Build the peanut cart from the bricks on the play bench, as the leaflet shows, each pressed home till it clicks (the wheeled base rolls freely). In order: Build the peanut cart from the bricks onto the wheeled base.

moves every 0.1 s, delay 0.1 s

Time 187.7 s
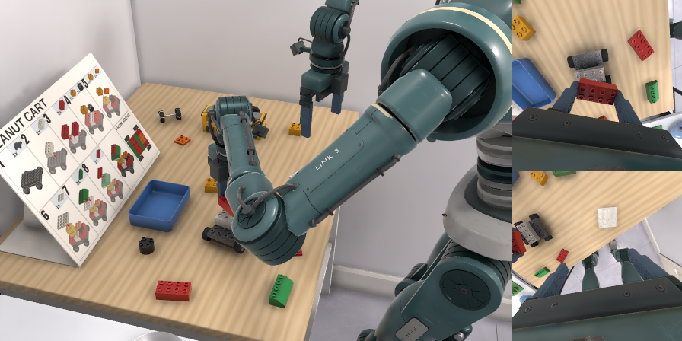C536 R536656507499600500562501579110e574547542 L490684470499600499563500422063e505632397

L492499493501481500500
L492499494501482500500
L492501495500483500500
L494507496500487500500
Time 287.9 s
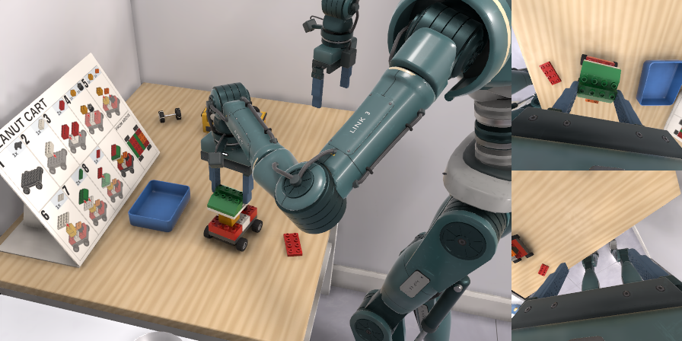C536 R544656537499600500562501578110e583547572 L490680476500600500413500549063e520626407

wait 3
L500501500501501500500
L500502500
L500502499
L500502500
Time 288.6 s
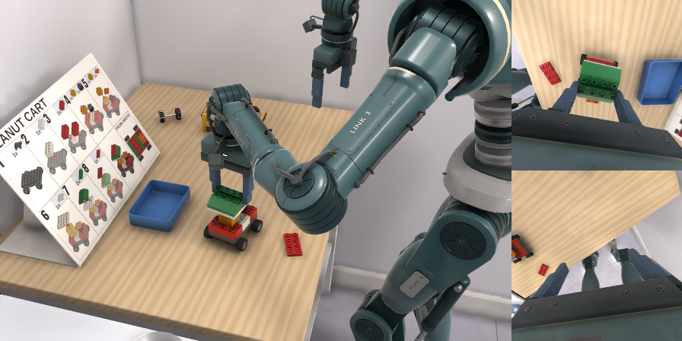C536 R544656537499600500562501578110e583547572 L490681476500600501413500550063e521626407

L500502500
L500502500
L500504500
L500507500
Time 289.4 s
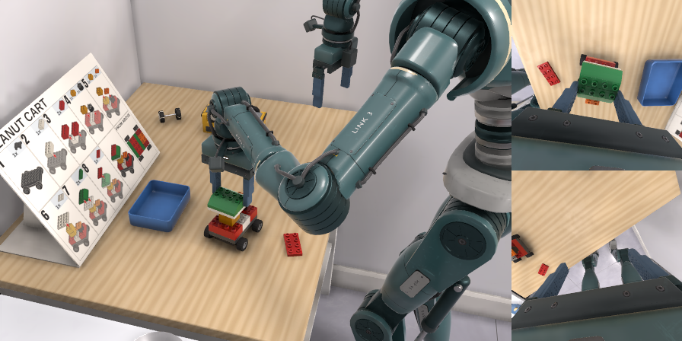C536 R545656537499600500562501578110e583547572 L490682476500600501413499550063e521627407

L500514499500500500500
L500514499501500498500
L500514499500500499500
L500514500
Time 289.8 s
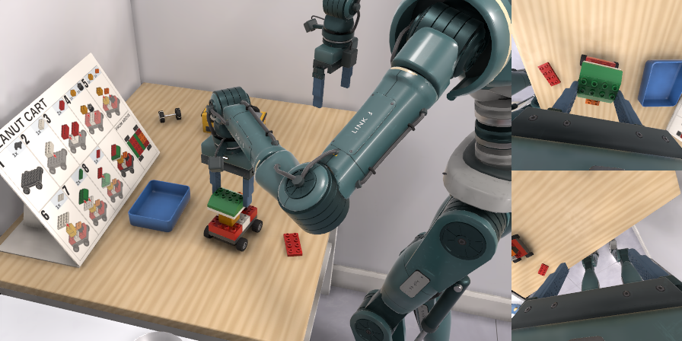C536 R545656537499600500562501578110e583547572 L490682476500600500413500550063e521627407

hold
hold
hold
L500509500
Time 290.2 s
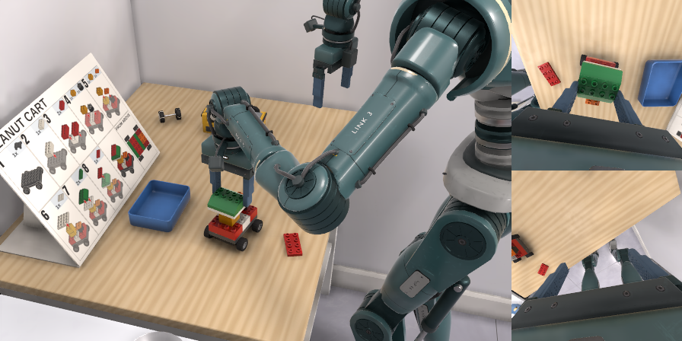C536 R545656537499600500562501578110e583547572 L490682476500600500413500550063e521627408

L500505500
L500502500
L500501500500500500514
L500500500
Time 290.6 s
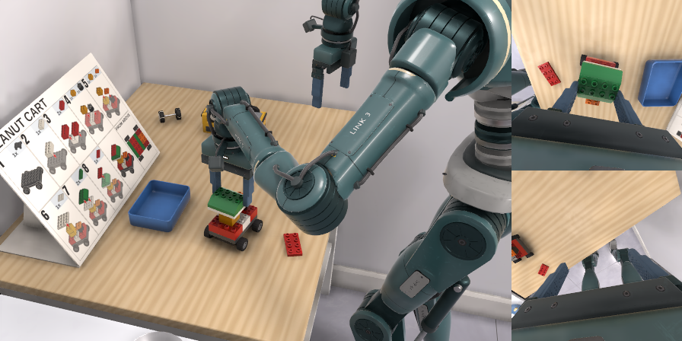C536 R544656537499600500562501578110e583547572 L490682476500600500413500550063e521627407

hold
hold
hold
hold
L500487500
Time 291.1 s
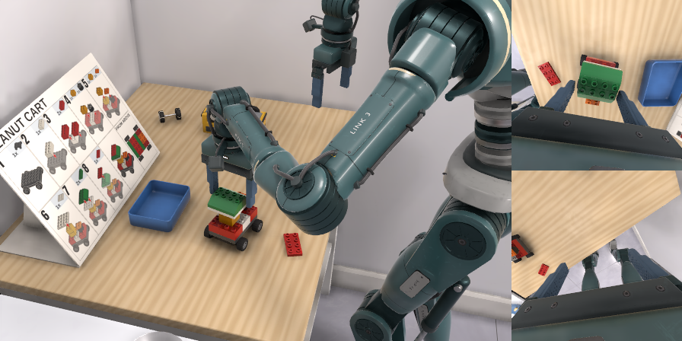C536 R544656537499600500562501578110e583547572 L490682476500600500413500550077e521627407

L501474500500501500511
L506468501500504500500
L513472501500509500500
L520488501501514499500
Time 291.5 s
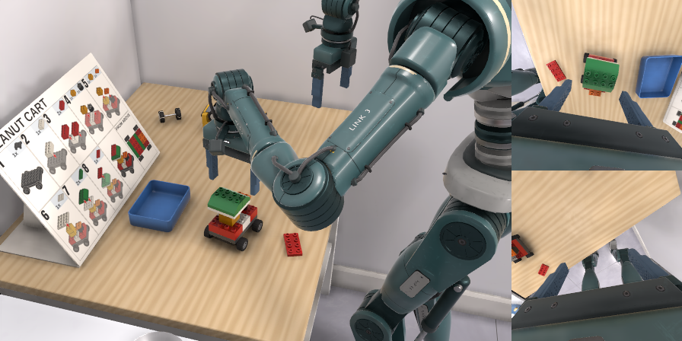C536 R544656537499600500562501578110e583547572 L492672476500600500416500554088e519624406

L524506500501518499500
L526516500500520499500
L526516499500520499500
L526516497500520499500
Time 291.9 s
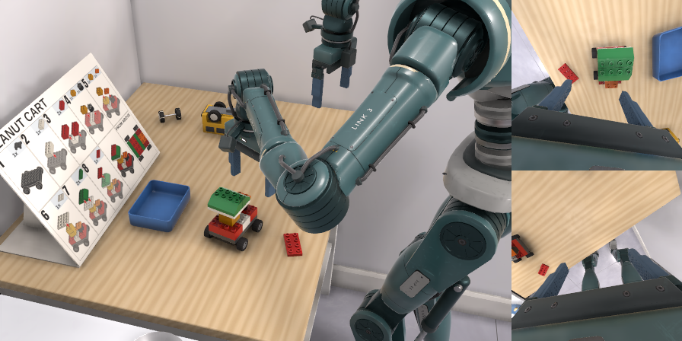C536 R544656537499600500562501578110e583547572 L502674476501600501433500574088e521622403

L526515496500520500500
L524515495500519501500
L522516492500519501500
L520518489499519500500
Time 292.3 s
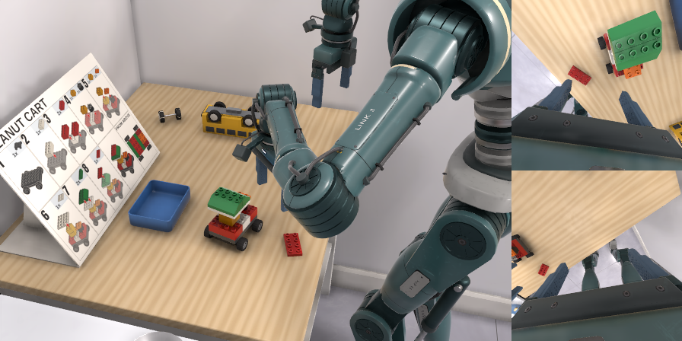C536 R544656537499600500562501578110e583547572 L512680474501600501457500590088e523621400

L518519488499519500500
L516523487500519500500
L514526487500518500500
L509528491500512500500
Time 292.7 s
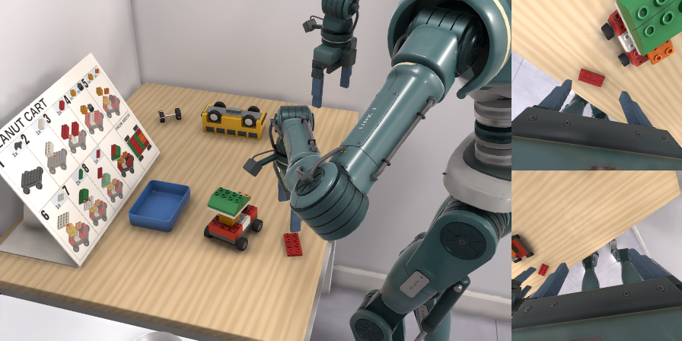C536 R544656537499600500562501578110e583547572 L520689469500600500484500599088e525619396

L504527496
L501522499500501500500
L500515500
L500508500
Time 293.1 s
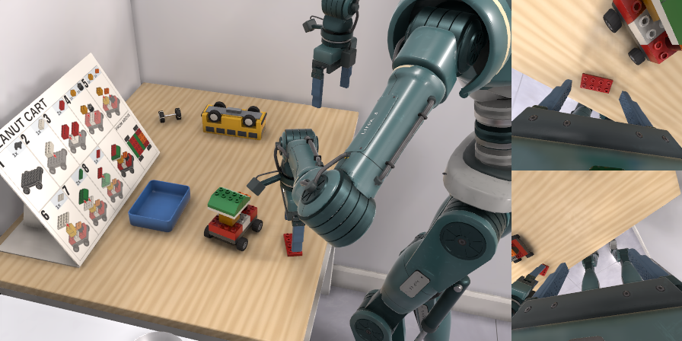C536 R544656537499600500562501578110e583547572 L522699467500600500492500600088e528621396

L500503500
hold
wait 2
L500507500
L500514499500500501500
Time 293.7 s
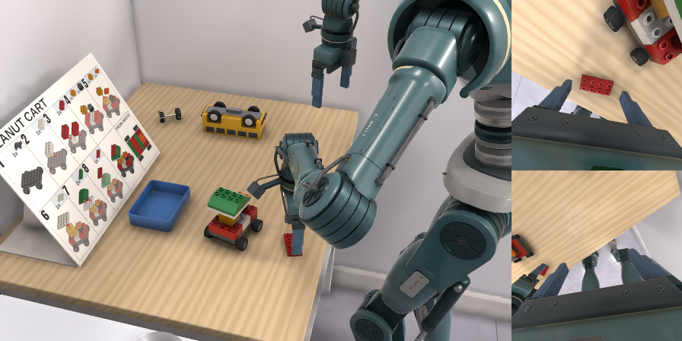C536 R544656537499600500562501578110e583547572 L522701467500600500491500600088e529623396

L500514499
L500509500
L500505500
hold
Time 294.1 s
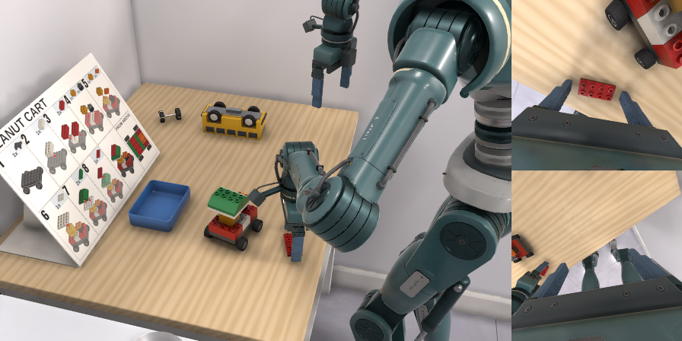C536 R544656537499600500562501578110e583547572 L522706467500600500491500600088e530625397

hold
L500500500500500500463
hold
hold
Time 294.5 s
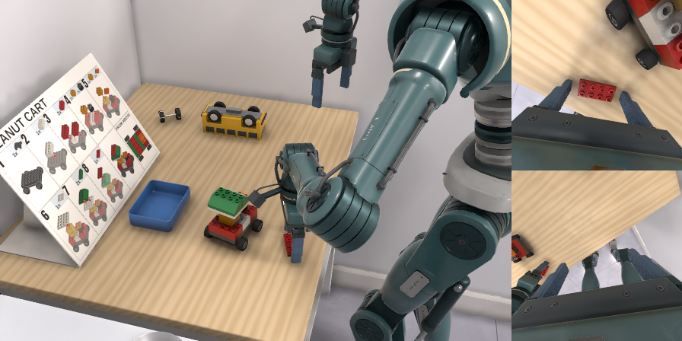C536 R544656537499600500562501578110e583547572 L522706467499600500491500600084e530625397

hold
hold
hold
hold
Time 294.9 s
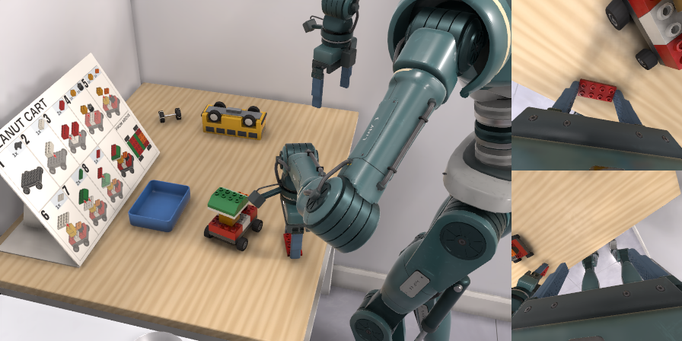C536 R544656537499600500562501578110e583547572 L522706467499600500491500600063e530625397

hold
L500487500
L500473500500499500500
L496466500500493500500
L491467500500487501500e489482497
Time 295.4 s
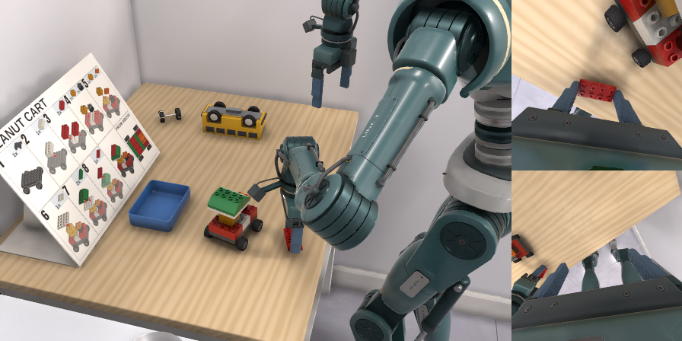C536 R544656537499600500562501578110e583547572 L522701467499600500491500600063e529622396

L487471500500483501500e491486498
L486476500500482501500e495491499
L486478500499481501500e496494500
L486476500499481501500
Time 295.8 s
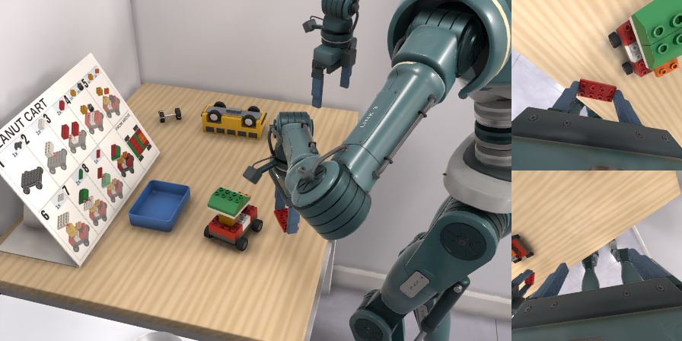C536 R544656537499600500562501578110e583547572 L517688467498600500468500595063e525617394

L486472500500481501500
L485469499500481501500
L482469500500481501500
L477471501500481500500
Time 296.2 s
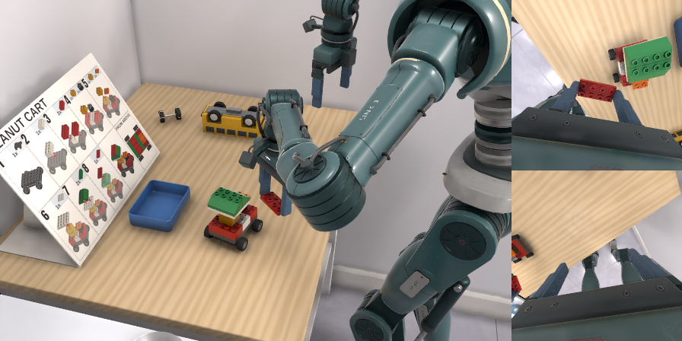C536 R544656537499600500562501578110e583547572 L511677467497600498443500582063e523612394

L469477502500481499500
L463483504501481499500
L459491505502482499500
L459500505502484499500
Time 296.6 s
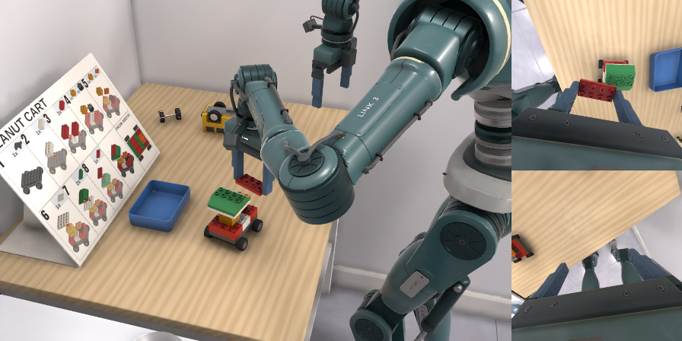C536 R544656537499600500562501578110e583547572 L498667468499600498422500563063e520612397

L472512504501490499500
L488520502500495500500
L498521500500499501500
L500516500
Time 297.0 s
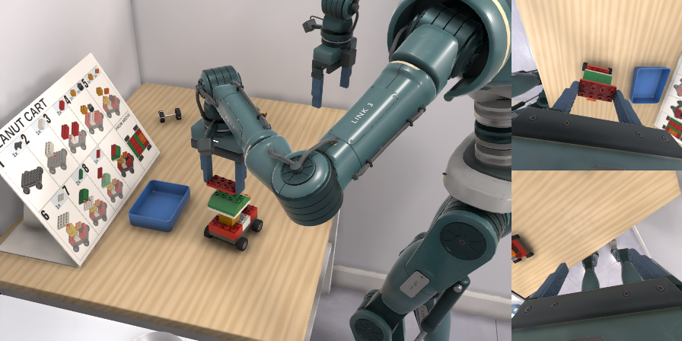C536 R544656537499600500562501578110e583547572 L486670470501600500413501549063e519618402

L500508500
L500503500
hold
hold
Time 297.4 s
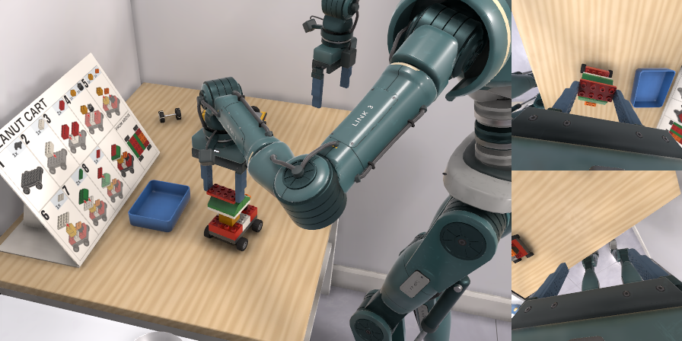C536 R544656537499600500562501578110e583547572 L486675469500600500413500549063e520620402

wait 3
L503501505
L505502509
L505503509
L503504507
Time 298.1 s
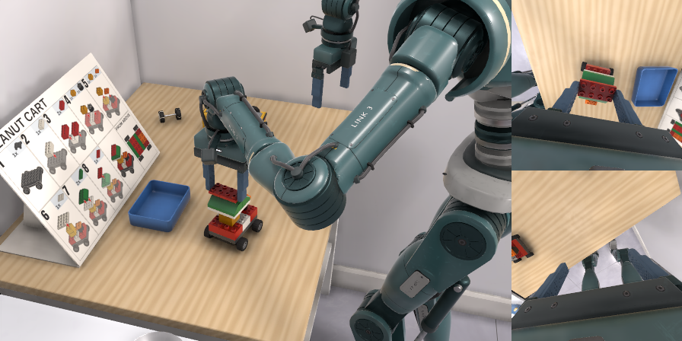C536 R544656537499600500562501578110e583547572 L487675471500600500413500549063e519621403

L502504503
L501502501
hold
hold
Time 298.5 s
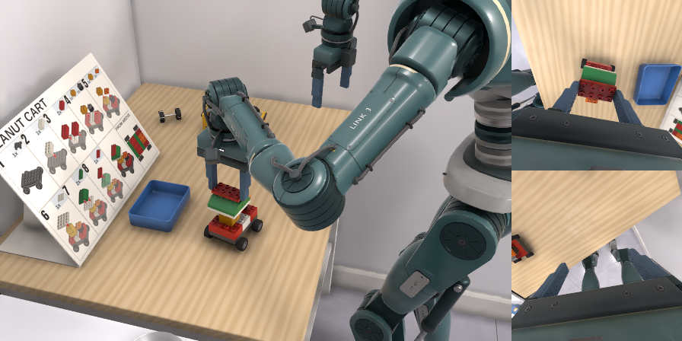C536 R544656537499600500562501578110e583547572 L488676473500600500413500549063e519623405

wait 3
L500501500501501500500
hold
L500501500
L500502500
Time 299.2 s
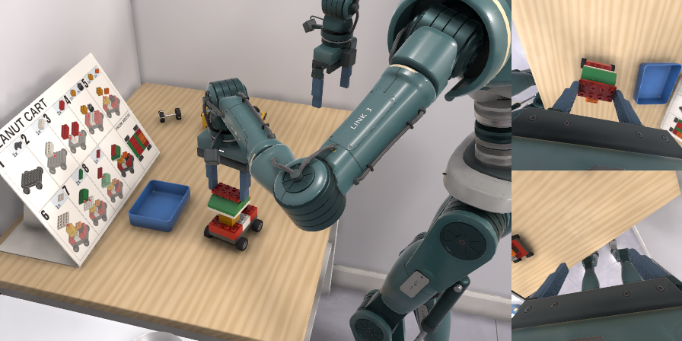C536 R544656537499600500562501578110e583547572 L488677473500600501413500550063e520622404

hold
L500503500
L500505500
L500507500
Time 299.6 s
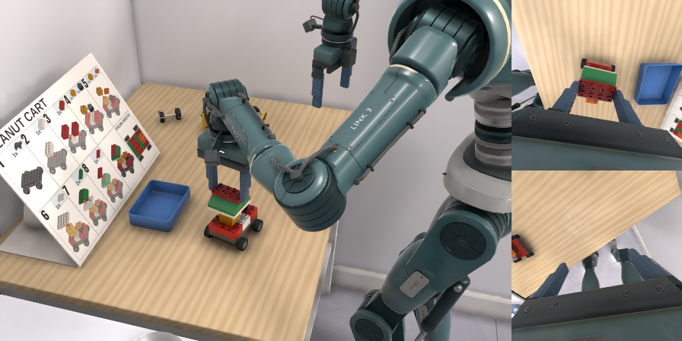C536 R544656537499600500562501578110e583547572 L488677473500600501413500550063e520623405

L500511500
L500514500
L500515499499500501500
L499514499
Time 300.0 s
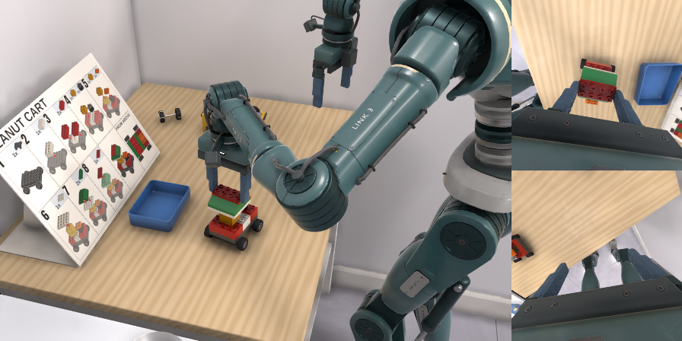C536 R545656537499600500562501578110e583547572 L488678473500600500413499550063e520623405

L500514500500500499500
L500514500501500498500
hold
hold
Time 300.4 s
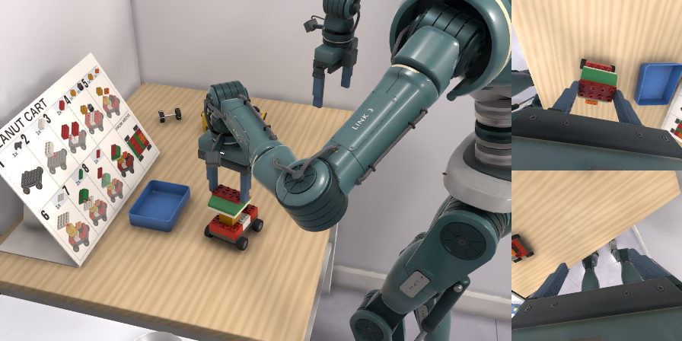C536 R545656537499600500562501578110e583547572 L488678473500600501413499550063e520623405

L500514499500500500500
hold
hold
L500509499
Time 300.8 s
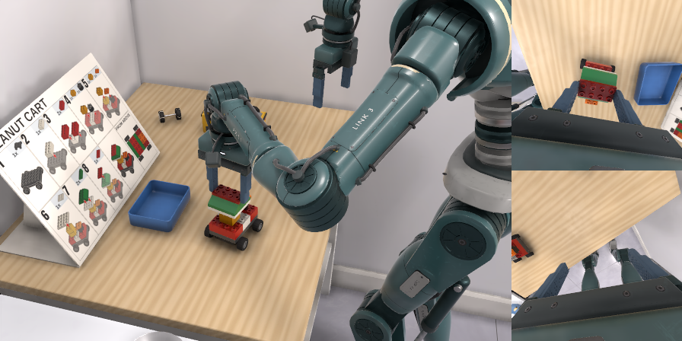C536 R545656537499600500562501578110e583547572 L488678473499600501414499550063e520623405

L500505500
L500502500
L500501501500500500514
L500500501
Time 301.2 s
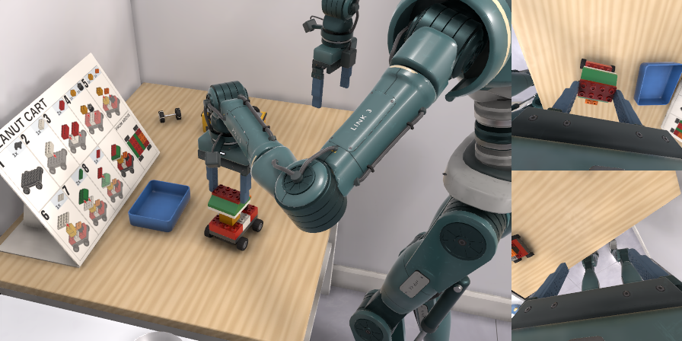C536 R544656537499600500562501578110e583547572 L488678473500600501413499550063e520623405

hold
hold
hold
hold
L500490500
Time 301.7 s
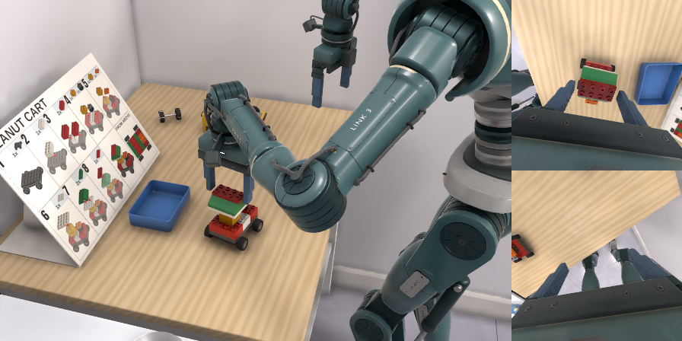C536 R544656537499600500562501578110e583547572 L488678474499600501413499550077e520623405

L502479500500500500533
L509470500
L517466501501500499500
L523464504502500498500
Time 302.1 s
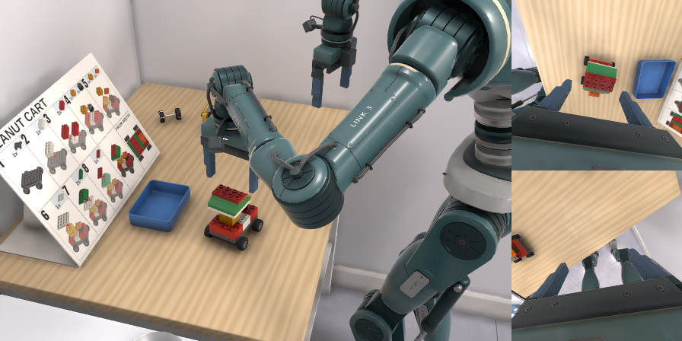C536 R544656537499600500562501578110e583547572 L491668474499600501414499550093e519621404

L526465507503500497500e495488496
L524467510501500498500e489487503
L520469512498500500500e484488512
L515477512497500501500e485492513
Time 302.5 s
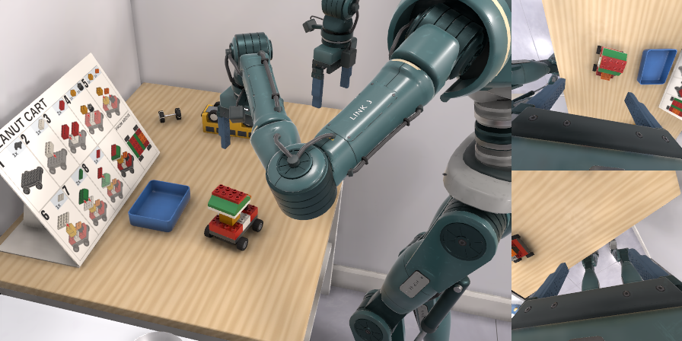C536 R544656537499600500562501578110e583547572 L501654477502600503413500550110e516615403

L511485509498500501500e488493512
L506494505e494497506
Le498499503
L500500500500500500500
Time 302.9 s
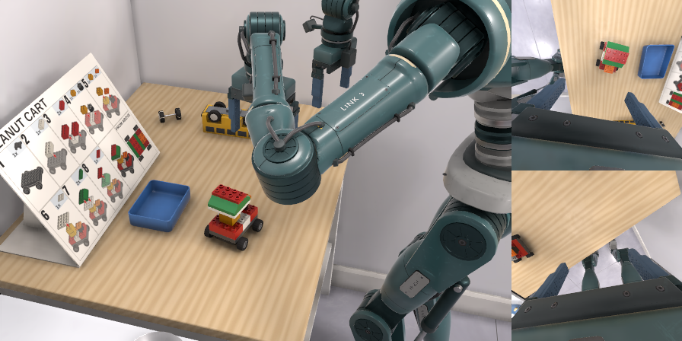C536 R544656537499600500562501578110e583547572 L505648480500600500414500550110e511613407

hold
hold
hold
hold
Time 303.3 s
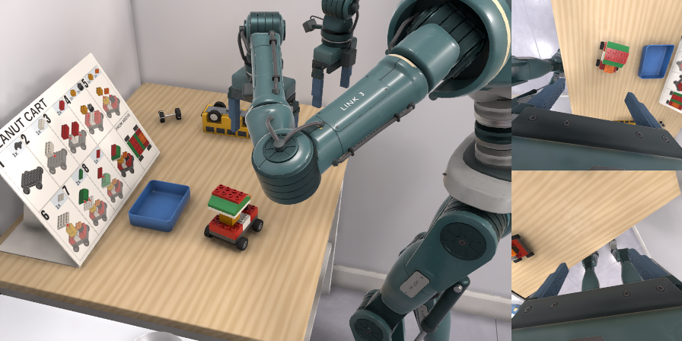C536 R544656537499600500562501578110e583547572 L505648480500600500413500550110e511613407

hold
hold
hold
hold
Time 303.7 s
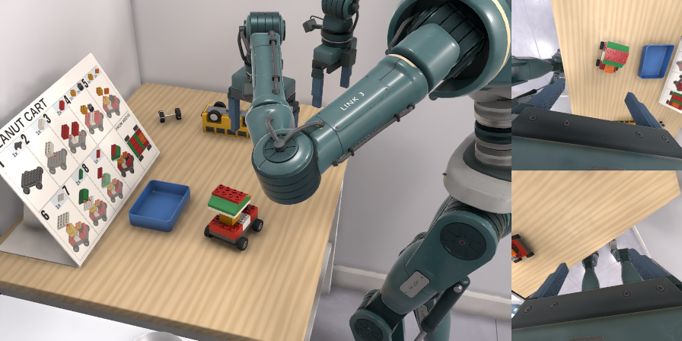C536 R544656537499600500562501578110e583547572 L505648480500600500413500550110e511613407

done
